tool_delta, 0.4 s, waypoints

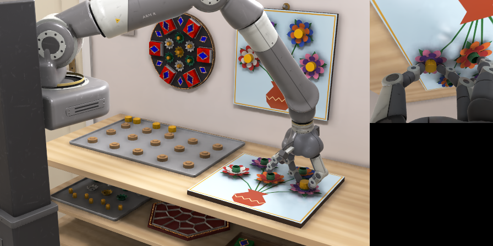R 356 668 1459, 15 97 20, -64 -6 76, 27, tips 0 -27 176, 30 111 167, 0 23 178, -30 112 167. Base. Camera 1527, 0 32 95, 100 -1 0

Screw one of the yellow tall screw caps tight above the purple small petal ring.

R498500501504522522485t500503500i500501499m500497499r500505496 B500500500
